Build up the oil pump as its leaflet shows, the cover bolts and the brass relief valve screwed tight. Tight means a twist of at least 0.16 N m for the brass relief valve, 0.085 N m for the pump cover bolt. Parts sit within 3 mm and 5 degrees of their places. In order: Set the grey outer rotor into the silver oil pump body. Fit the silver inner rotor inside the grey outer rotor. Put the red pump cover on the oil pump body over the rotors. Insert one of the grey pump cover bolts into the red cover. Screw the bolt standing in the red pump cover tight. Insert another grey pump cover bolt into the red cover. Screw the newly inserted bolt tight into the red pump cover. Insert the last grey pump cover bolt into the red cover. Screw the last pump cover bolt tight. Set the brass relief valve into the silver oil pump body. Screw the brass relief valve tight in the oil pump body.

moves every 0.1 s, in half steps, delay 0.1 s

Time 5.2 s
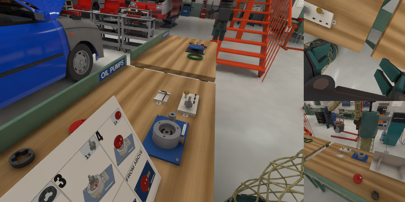C533 R594541492500600500524500597112e616414396

hold
B501500504
B504500514
B507500528
R495500496 B510500542
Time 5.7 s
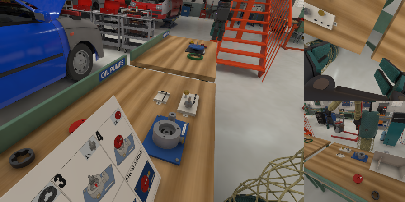C533 R586541488500600500520500598112e612414393

R495500496 B513501554
R495498496 B515501563
B517501568
R499500498 B518501572
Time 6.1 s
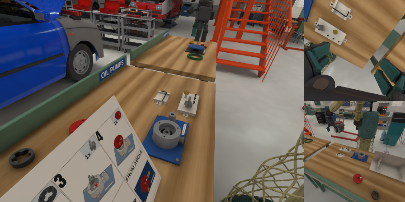C533 R553541467500600500502500600112e597415378

R501500498 B518501573
B517501571
B516501566
B515501557
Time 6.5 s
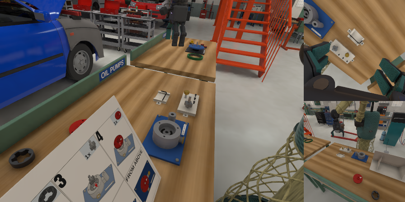C533 R521541436501600500481500598112e582415358

B512501546
B508500534
R505498504 B505500520
hold
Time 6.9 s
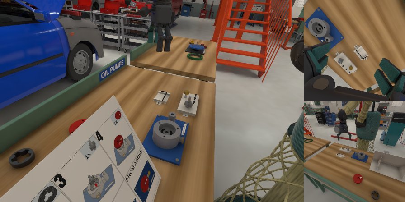C533 R507541418501600500470500596112e577415347

R503500505
hold
hold
hold
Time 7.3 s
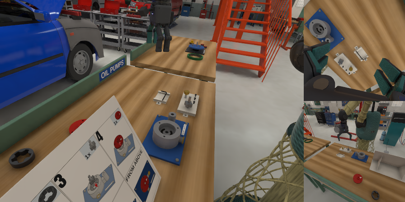C533 R507541418500600500470500595112e577414348

hold
hold
R485508487500500500474
R465518471
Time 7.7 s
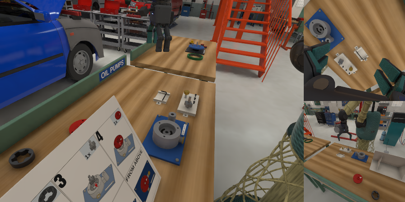C533 R506541418500600500470500595111e576415348

R438532448e463530477
R418544432e451542469
R410548425e445548467
R406550424e445552467
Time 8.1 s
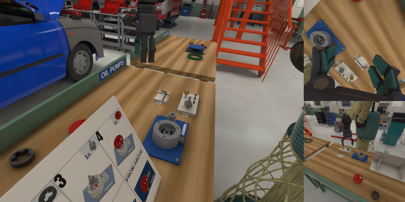C533 R490550404501600501470500596086e566424342

R408550423e446554470
R406550422e448558470
R406548424e450560473
R406548422e451562475
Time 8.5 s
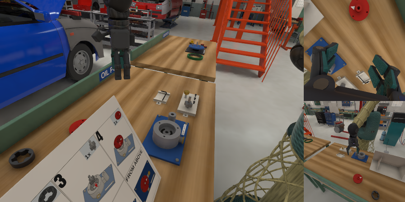C533 R470561388501600501470500596086e554437335

R406548422e451564477
R406550424e450568479
R406550424e451572481
R406550424e452576486
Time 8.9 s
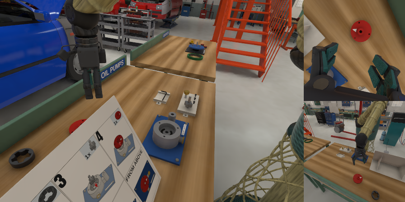C533 R449571371501600501470500596086e543452329

R406548424e453578488
R406548424e452582492
R406548424e452586498
R406550424e453592505
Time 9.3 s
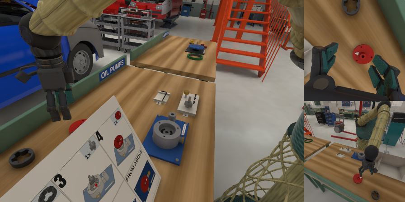C533 R429582355501600501470499596086e532471328

R407550427e452602509
R410550430497500503500e451606517
R423550437
R441548453
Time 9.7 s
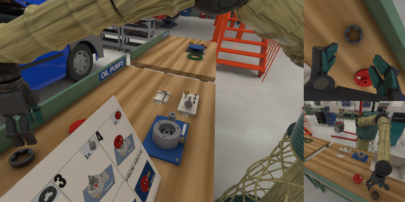C533 R410593340501600500470500596086e522494331

R466538475
R488528492
R498512499
hold
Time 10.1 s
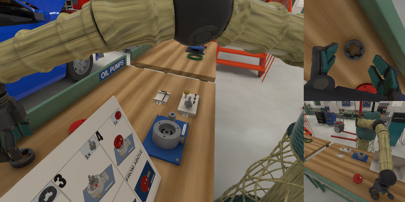C533 R405600336500600500470500596086e519502334

R500500500
hold
hold
hold
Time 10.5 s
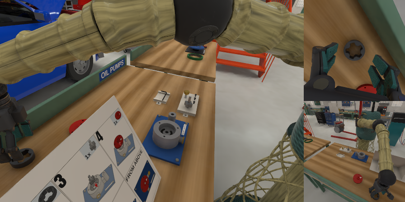C533 R405600336500600500470500596086e519502334

hold
R501496498
hold
hold
hold
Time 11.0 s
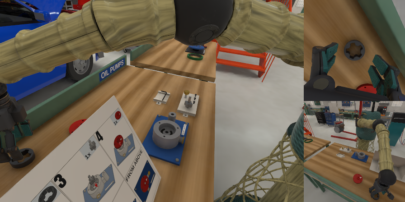C533 R405599336500600500470500596086e519502333

R497512497500500500492
R495526496
R497538497
R497538497
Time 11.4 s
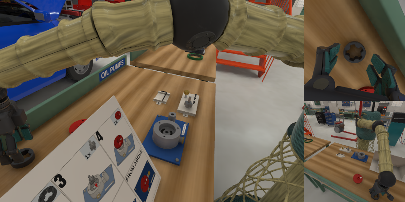C533 R405604336500600500470500596078e518506335

R500530500
R502520501
R500506500
hold
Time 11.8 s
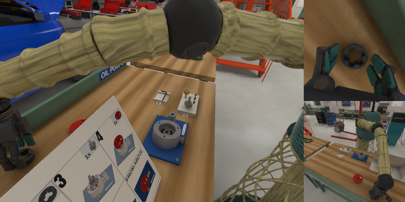C533 R404609335500600500470500596078e517509335

R500498500500500500473
hold
hold
hold
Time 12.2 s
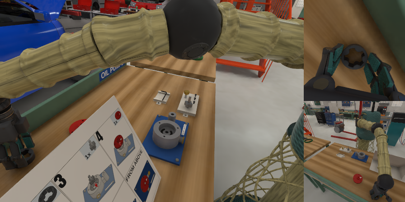C533 R404609335500600500470500596062e517509335

hold
hold
R502480501
R507458504
R536444519e524430468
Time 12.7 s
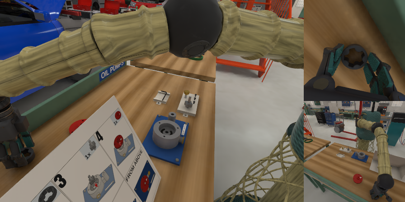C533 R405605336500600500470500596062e518506335

R570446538502502501500e541400452
R592456550502504501500e548390458
R602470557501504498500e546400470
R605482562501504496500
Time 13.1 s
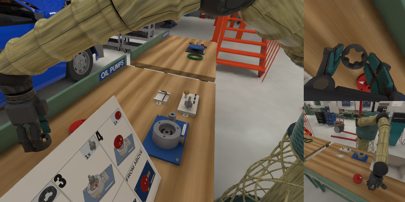C533 R423597346499600499472500596062e528483326

R605484562501506496500
R608484559501506498500e539412508
R611482556502504499500e538408520
R612482550502504499500e541416516
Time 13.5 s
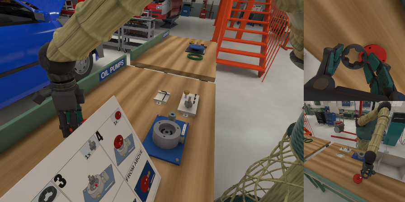C533 R446594359499600500476500597062e537464327

R615484542501504498500e544428507
R618486531501504498500e546424520
R621484521501504498500e548420529
R622482511501504498500e551428517
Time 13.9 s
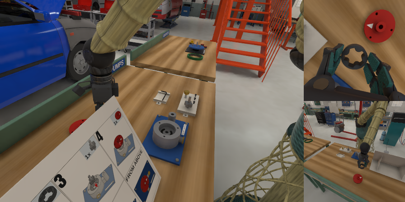C533 R471591366499600500479500598062e547446331

R623484501501504498500e555438504
R623484495501504498500e559444497
R623484495501506498500e559442513
R622486497e555438533
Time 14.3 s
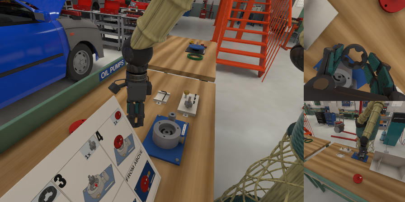C533 R498588366499600501482499598062e560432333

R620488496499504498500
R604496495499504498500
R585506494
R549516496501502498500
